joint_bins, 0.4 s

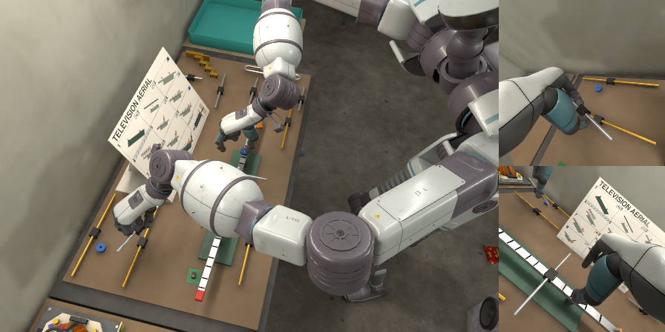R joints 118 45 -110 128 43 -79 102, 626 -99 140, 1 1 -100, 99 -15 1, 37, tips 21 19 153, 21 98 155, 8 55 90. L joints 114 29 -104 79 53 -70 88, 919 140 125, 1 1 -100, -90 -43 -1, 13, tips 20 -35 153, 23 -82 154, 9 -55 79. Torso joints 467. Base. Camera 730 688 1119, -11 -59 -80, -99 13 5

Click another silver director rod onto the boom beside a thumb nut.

126 156 124 129 127 111 153 83 128 128 128 128 128 128 128 128 129 132 148 124 174 122 149 104 0 129 128 128 128 128 128 128 127 127 127 128 128 128
